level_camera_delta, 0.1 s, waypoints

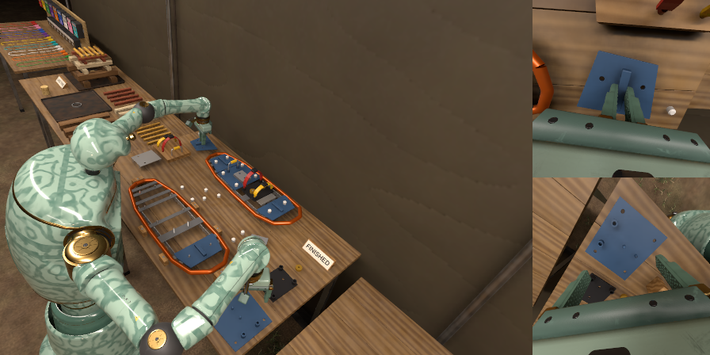R 52 896 542, 0 100 0, -100 0 -6, 110. L -213 975 1467, -1 100 0, -53 -1 85, 13. Base. Camera 1829, 8 62 78, 99 -12 0

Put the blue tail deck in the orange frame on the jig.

R501501499501500500500 L499438498499501500487 B500500500
